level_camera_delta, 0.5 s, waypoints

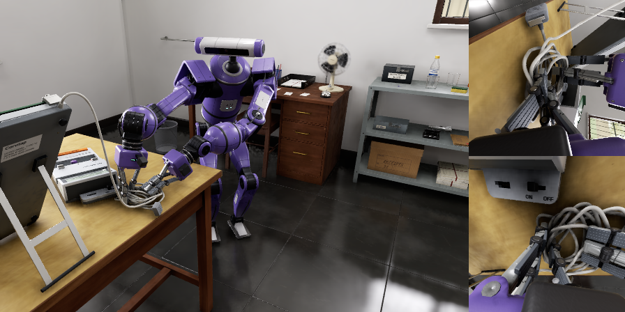R -355 580 991, -16 97 -19, 86 23 46, 9. L -294 586 1049, -67 41 -61, -31 -91 -28, 0. Camera 1376, 0 40 92, 100 -1 0

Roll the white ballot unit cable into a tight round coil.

R503501500504466505497 L498500500500500500500
